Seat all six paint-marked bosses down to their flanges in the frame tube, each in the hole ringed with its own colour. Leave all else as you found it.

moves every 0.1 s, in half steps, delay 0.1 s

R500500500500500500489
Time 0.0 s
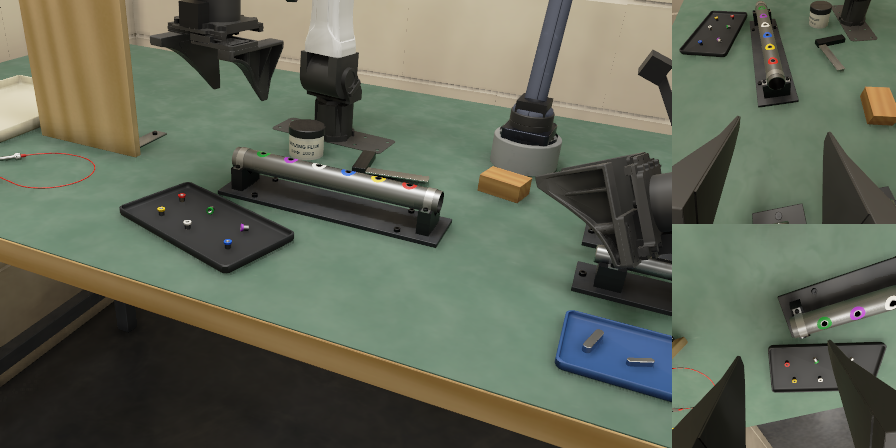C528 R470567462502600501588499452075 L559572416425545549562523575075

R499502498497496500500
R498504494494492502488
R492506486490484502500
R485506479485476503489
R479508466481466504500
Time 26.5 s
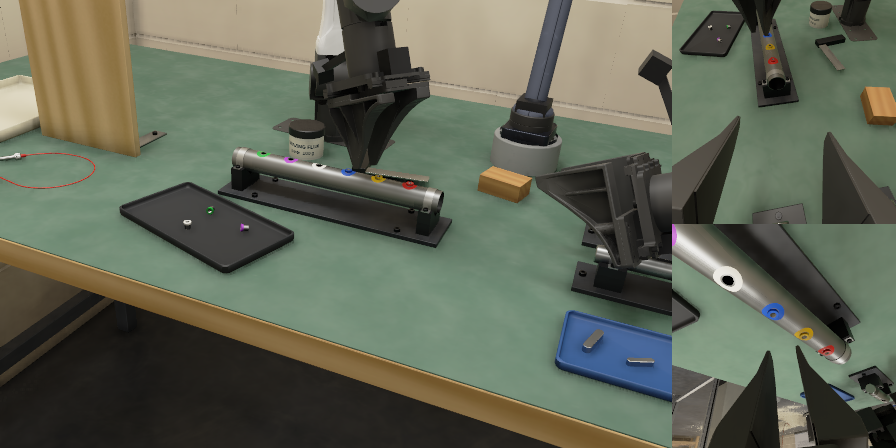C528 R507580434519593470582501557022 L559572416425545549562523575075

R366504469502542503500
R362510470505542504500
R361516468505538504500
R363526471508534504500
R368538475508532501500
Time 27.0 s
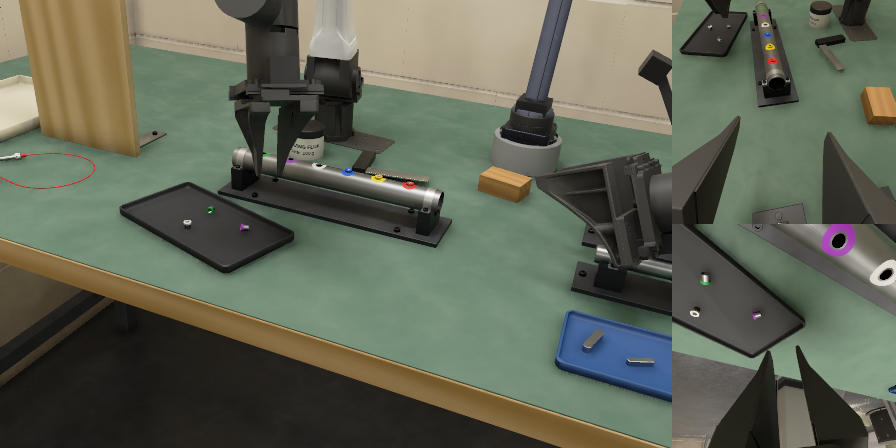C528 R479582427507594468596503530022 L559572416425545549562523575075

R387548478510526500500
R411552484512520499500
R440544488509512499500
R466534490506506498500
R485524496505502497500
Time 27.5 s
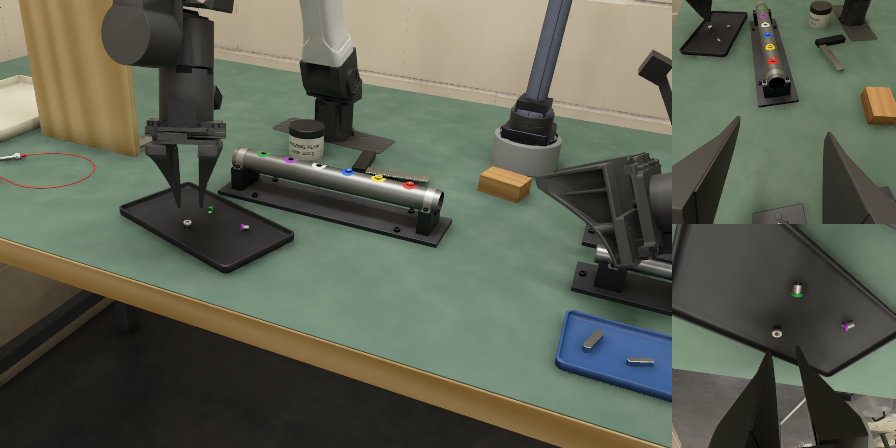C528 R459591423503597474599500514022 L559572416425545549562523575075

R493518500
R498512501503500498500
hold
hold
R498504501
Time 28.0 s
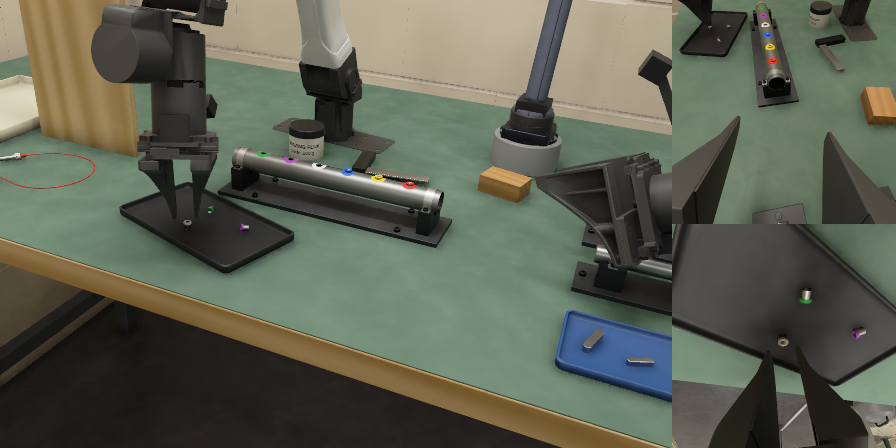C528 R458593423504597476599499513022 L559572416425545549562523575075

R498504501500500500495
R498510501502500499500
R500514500
R501518502503500498500
R501516502503500498500
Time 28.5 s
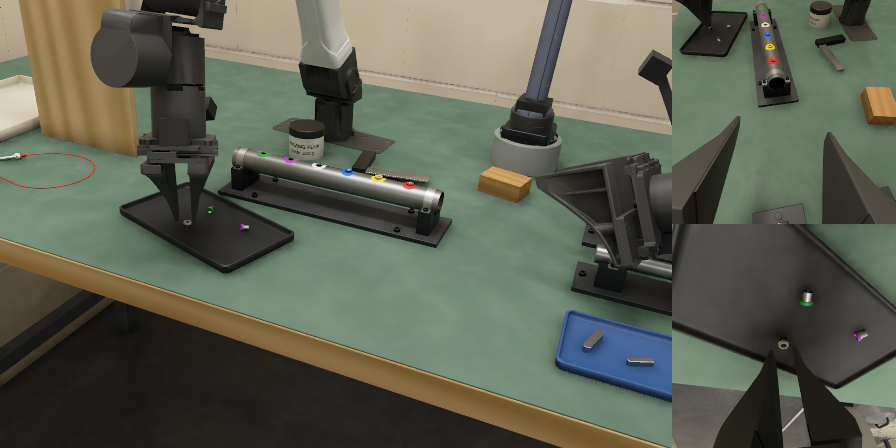C528 R458594423505597477599498513017 L559572416425545549562523575075

R501514502
hold
hold
R500504500502500499489
hold
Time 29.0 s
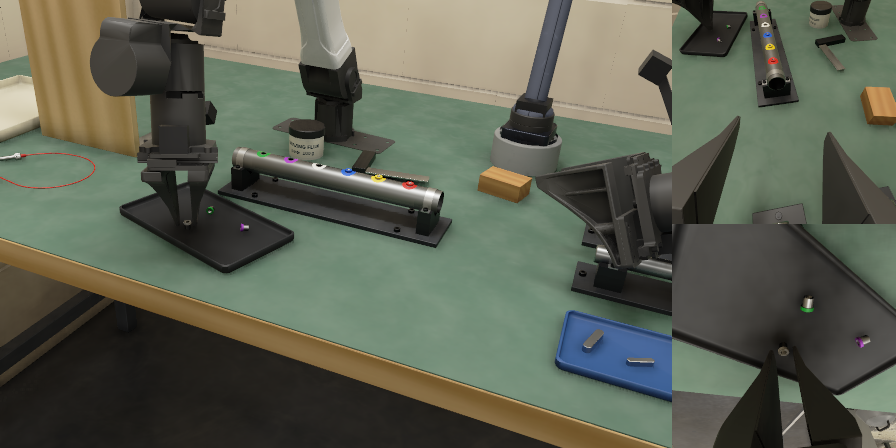C528 R458596423505597478599498513017 L559572416425545549562523575075

hold
R500502500500500500500
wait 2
R499488498497500502500
R500472497492500503500
R506460501491500504500
R521452510489498505500
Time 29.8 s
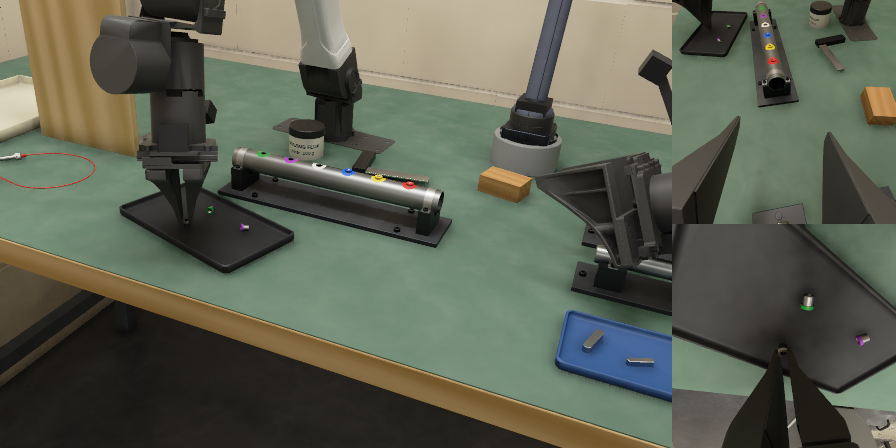C528 R458595423505597477599498513008 L559572416425545549562523575075

R550440526488496504500
R579432540487492502500
R600438552486486500500
R611452561489482498500
R617472570493478497500
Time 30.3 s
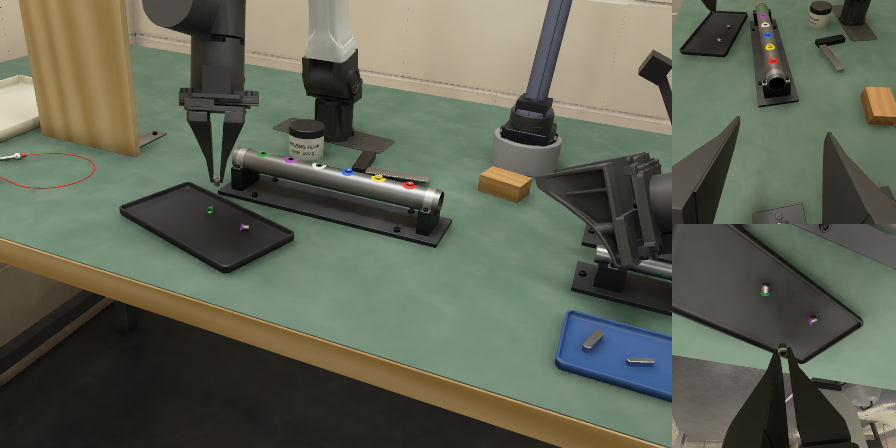C528 R470582428503594467598503518008 L559572416425545549562523575075

R615486571495476496500
R602498566499476496500
R585506555502480496500
R560514536507486495500
R536520524508492497500
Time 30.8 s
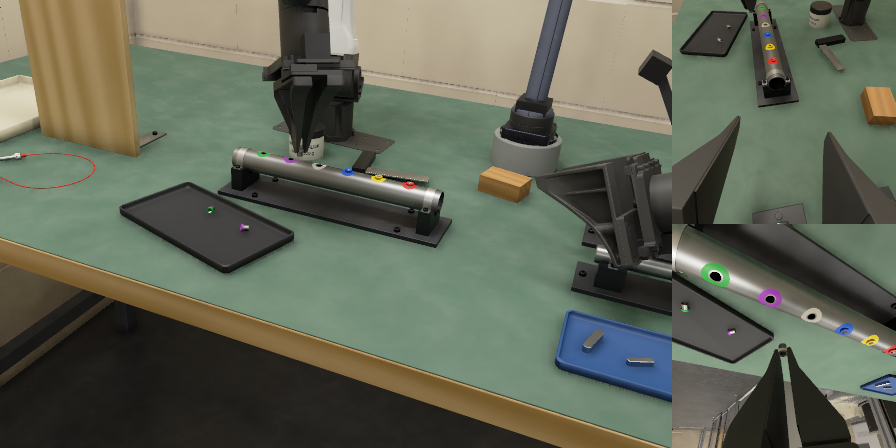C528 R492579440511593464594502535008 L559572416425545549562523575075

R518516512509496499500
R508512504
R504510502
hold
hold
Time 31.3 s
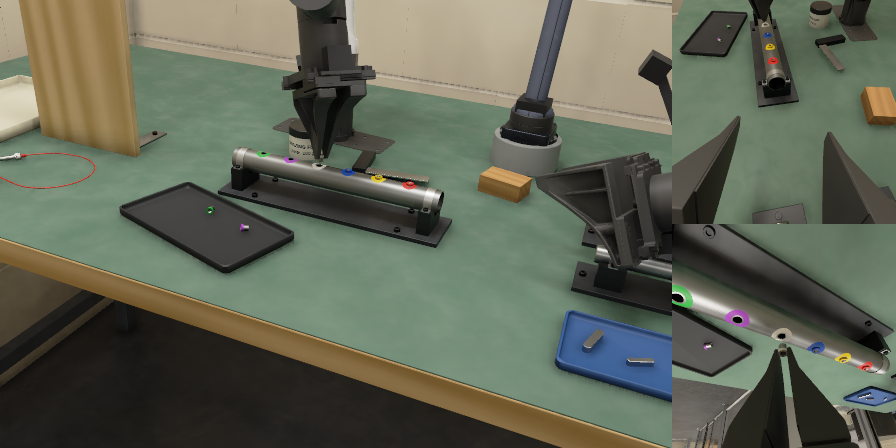C528 R497582443514594469592499538008 L559572416425545549562523575075

hold
R500508500503496500500
R499512498504494502500
R499512498506494501500
R499512506506498501500
R496514529514500502500
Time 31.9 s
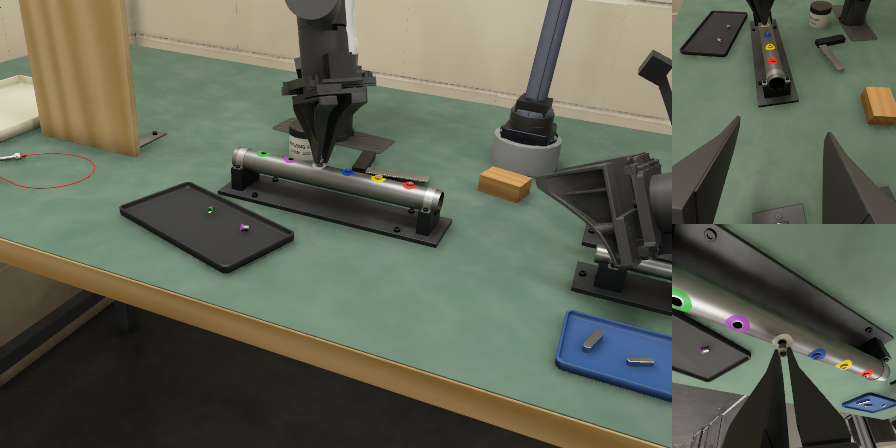C528 R497583443514595471592499540008 L559572416425545549562523575075

R493518556525502504500
R493522573532502504500
R494522579537504504500
R496522564529510504500
R496520547523520501500
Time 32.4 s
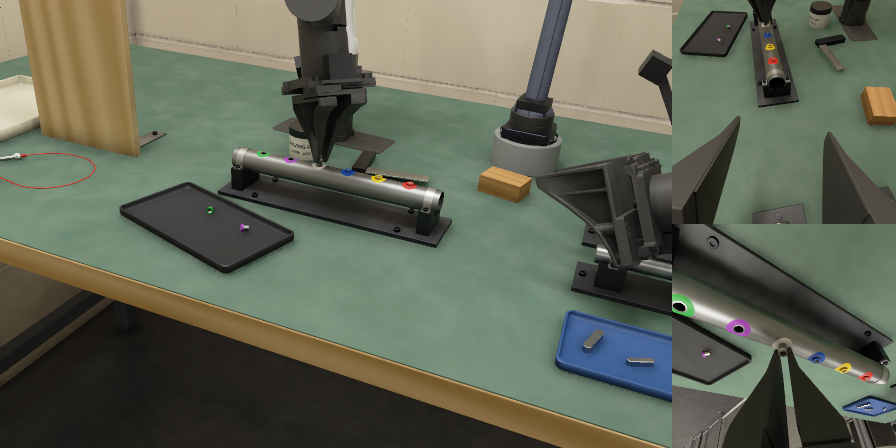C528 R496583445513596474592499539008 L559572416425545549562523575075

R497518531517528500500
R498516521513530501500
R498512521510522500500
hold
hold
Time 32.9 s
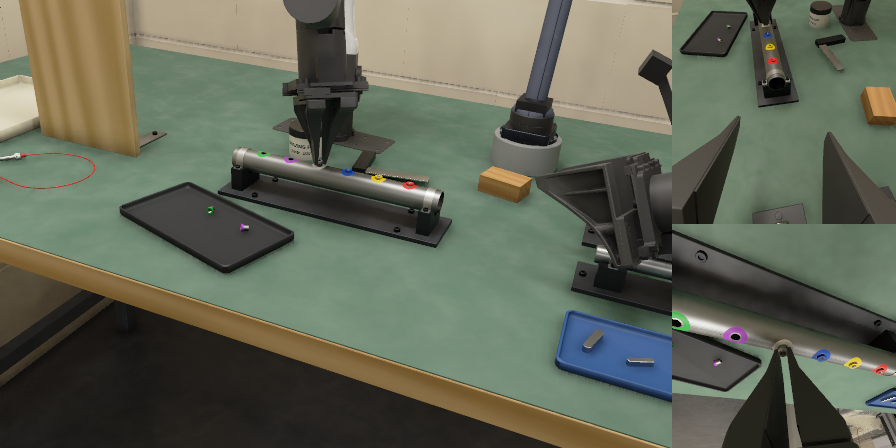C528 R496584444510596472597497524008 L559572416425545549562523575075

R497506509506500501514
R496500501500498500500
R494498499
hold
hold
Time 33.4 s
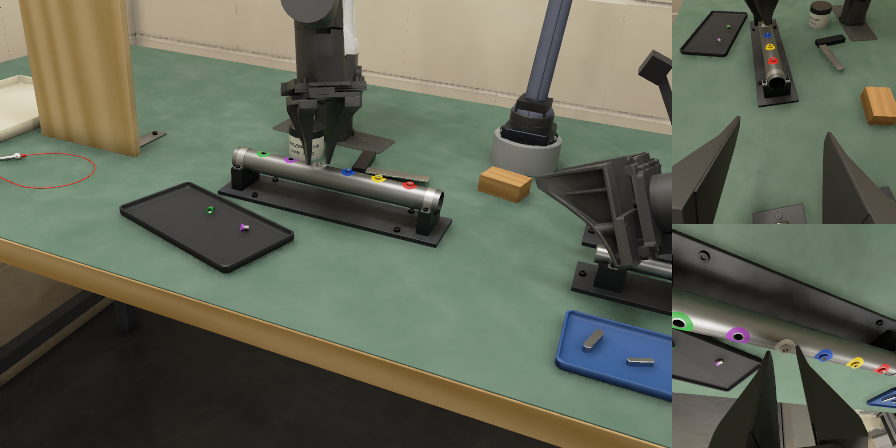C528 R495584444510596472597497524022 L559572416425545549562523575075

R498498497498500501500
hold
R498498497
hold
hold
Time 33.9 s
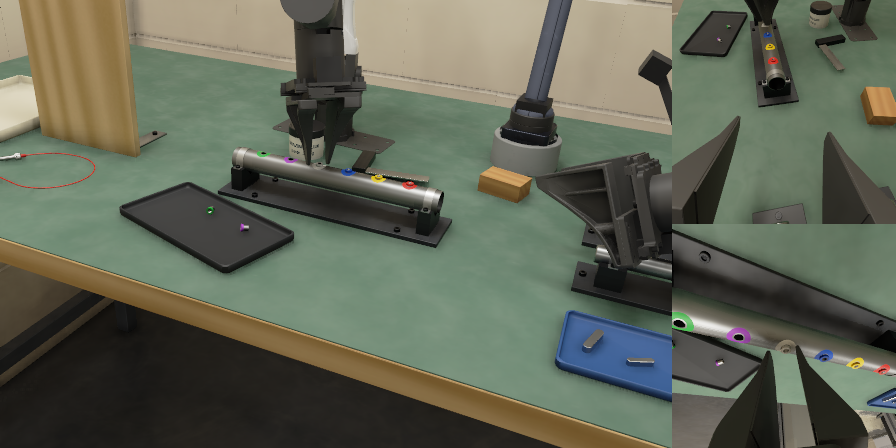C528 R496584444510596472597497524022 L559572416425545549562523575075

hold
hold
hold
hold
hold
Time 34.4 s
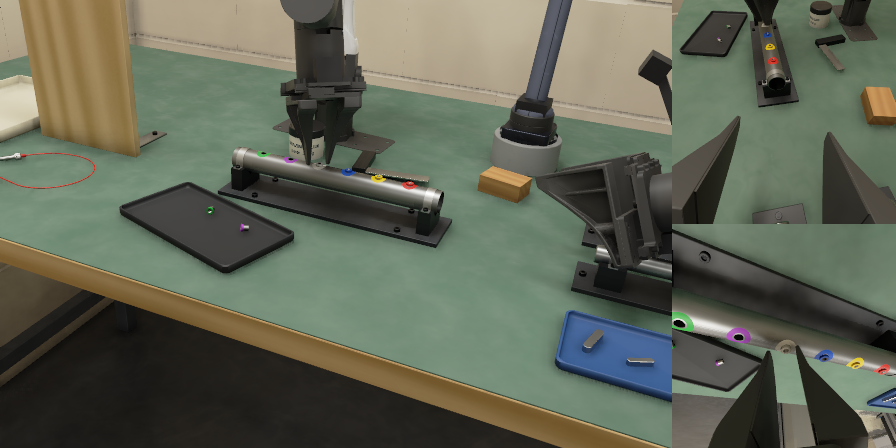C528 R496584444510596472597497524022 L559572416425545549562523575075

hold
hold
hold
R498486497494500502500
R494476495490500502500
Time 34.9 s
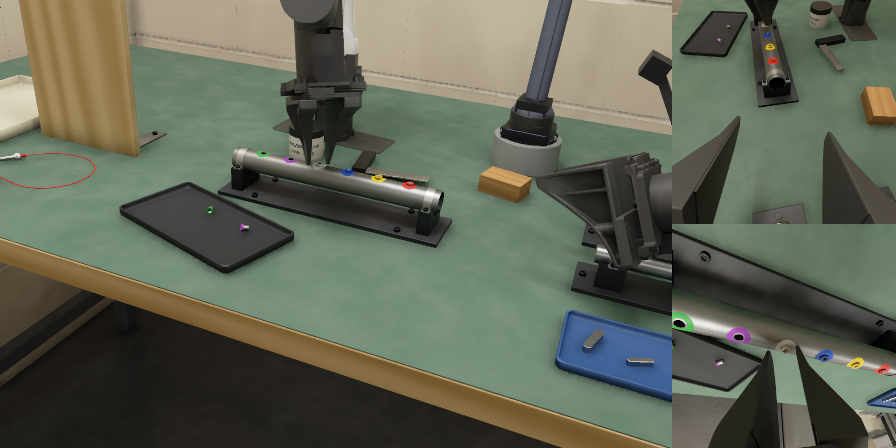C528 R496584444510596472597497524022 L559572416425545549562523575075

R482472491498506504500
R469478487511514505500
R450486481522520504500
R436496479532526504500
R424504475538530503500
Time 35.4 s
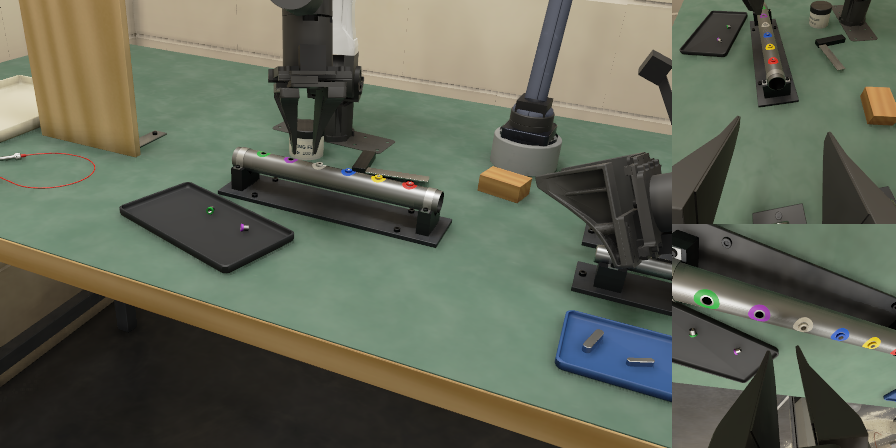C528 R490579441505597476599499517022 L559572416425545549562523575075

R417508472540530501500
R413514470540530501500
R411524470540528501500
R415542472542524500500
R422560476540520499500
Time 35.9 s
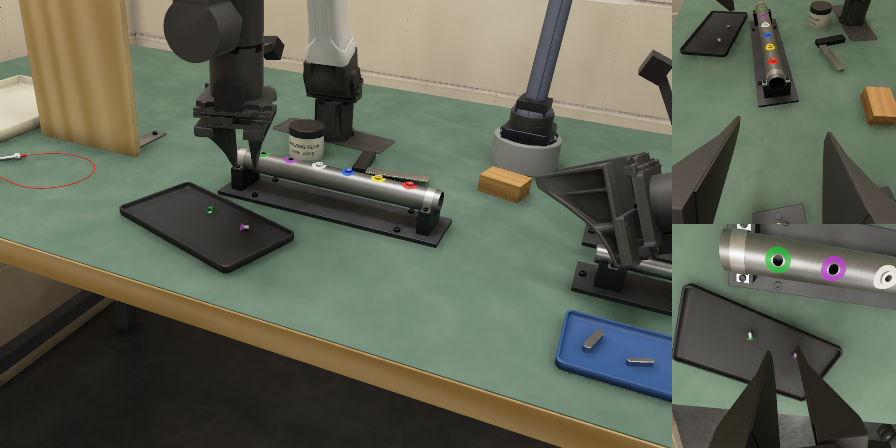C528 R472582435502600505600499495022 L559572416425545549562523575075

R443562484532514497500
R464556491522508497500
R483538497512504496500
R493526497508502497500
R497514500
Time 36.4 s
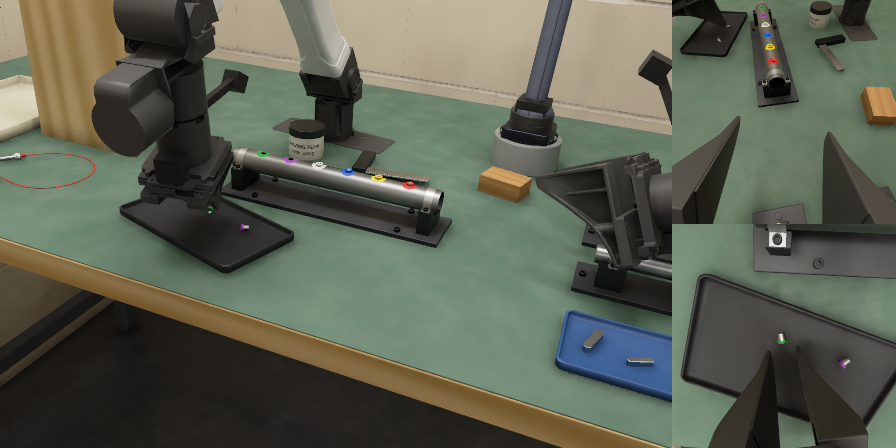C528 R463592432505597524599498487022 L559572416425545549562523575075

hold
hold
R500510503503498498495
R499516506505496497500
R499518506
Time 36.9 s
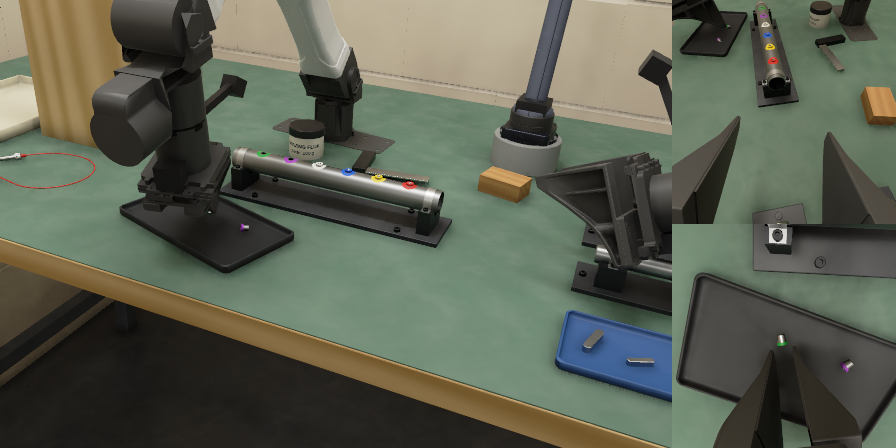C528 R463594432506597525599497487017 L559572416425545549562523575075

R501516504506498498500
R500508503504500499500
R497502502502502499500
R498502501500502500500
R500502500500500500489
hold
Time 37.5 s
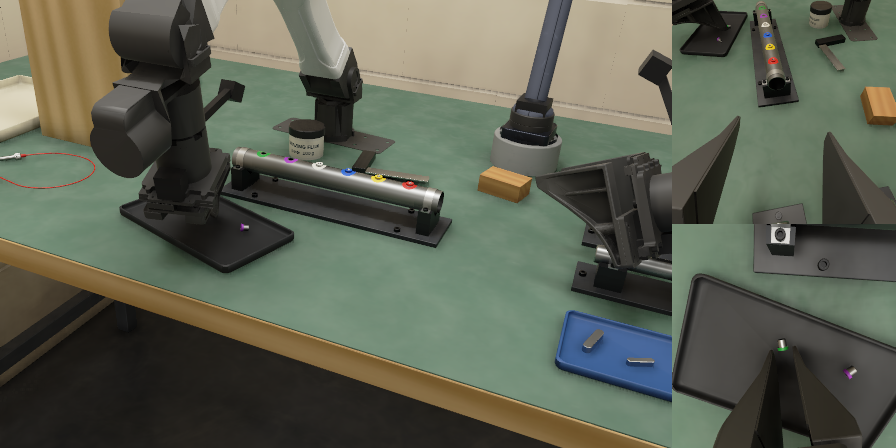C528 R463595433506596527599497488017 L559572416425545549562523575075

hold
hold
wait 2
R498486497497500502500
R498474494491500504500
R497468495490502507500
